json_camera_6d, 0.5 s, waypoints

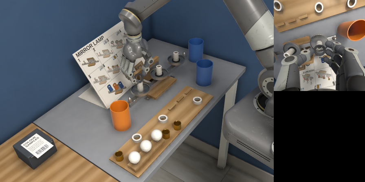R 6 -74 1348, 9 78 61, -85 38 -37, 37, tips 0 -30 176, 30 27 178, 0 30 178, -30 26 178. Base. Camera 948, -9 -78 -62
{"arm": {"position": [0.006, -0.074, 1.348], "rotation": [0.524, 0.488, -0.698, -0.847, 0.384, -0.367], "gripper": 0.037, "thumb": [0.000, -0.030, 0.176], "index": [0.030, 0.027, 0.178], "middle": [0.000, 0.030, 0.178], "ring": [-0.030, 0.026, 0.178]}, "base": [0.000, 0.000, 0.000]}

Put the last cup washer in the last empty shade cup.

{"arm": {"position": [0.011, -0.072, 1.348], "rotation": [0.524, 0.489, -0.697, -0.847, 0.384, -0.367], "gripper": 0.022, "thumb": [0.000, -0.027, 0.175], "index": [0.030, 0.027, 0.178], "middle": [0.000, 0.028, 0.178], "ring": [-0.030, 0.026, 0.178]}, "base": [0.000, 0.000, 0.000]}
